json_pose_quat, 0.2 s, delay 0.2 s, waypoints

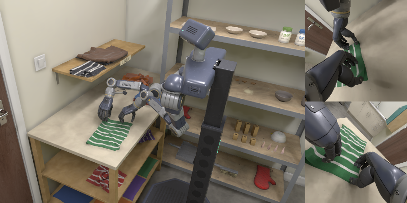R 572 12 837, 1 2 -100, -14 99 2, 40, tips 15 20 124, 21 74 125, 4 74 126, -13 75 121, -28 77 109. L 443 -28 836, 2 1 -100, -92 -40 -2, 46, tips 15 -16 124, 21 -77 125, 4 -77 125, -13 -78 121, -28 -80 109. Base. Camera -207 1261 1837, 30 -81 -50, -92 -39 7
{"right": {"position": [0.572, 0.012, 0.837], "rotation": [0.004, -0.070, 0.998, 0.011], "gripper": 0.040, "thumb": [0.015, 0.020, 0.124], "index": [0.021, 0.074, 0.125], "middle": [0.004, 0.074, 0.126], "ring": [-0.013, 0.075, 0.121], "little": [-0.028, 0.077, 0.109]}, "left": {"position": [0.443, -0.028, 0.836], "rotation": [0.009, -0.835, 0.550, -0.005], "gripper": 0.046, "thumb": [0.015, -0.016, 0.124], "index": [0.021, -0.077, 0.125], "middle": [0.004, -0.077, 0.125], "ring": [-0.013, -0.078, 0.121], "little": [-0.028, -0.080, 0.109]}, "base": [0.000, 0.000, 0.000]}

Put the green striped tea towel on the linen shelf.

{"right": {"position": [0.572, 0.012, 0.836], "gripper": 0.039, "thumb": [0.015, 0.019, 0.124], "index": [0.021, 0.073, 0.125], "little": [-0.028, 0.076, 0.109]}, "left": {"position": [0.442, -0.027, 0.835], "little": [-0.027, -0.080, 0.109]}}
